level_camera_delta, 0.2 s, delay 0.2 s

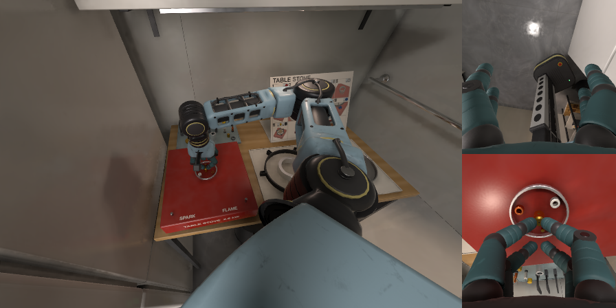R -92 442 368, 0 98 19, -100 0 2, 4, tips 19 -10 131, 19 10 131, -19 10 131, -19 -10 131. L -376 263 -362, -1 100 -8, -28 7 96, 112, tips 19 66 131, 19 -66 131, -19 -66 131, -19 66 131. Base. Head -50 47. Camera 1395, 0 73 68, 100 0 0

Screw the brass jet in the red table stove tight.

R516504491501630500497t500502500i500499500r500500501 L500500501 B500500500
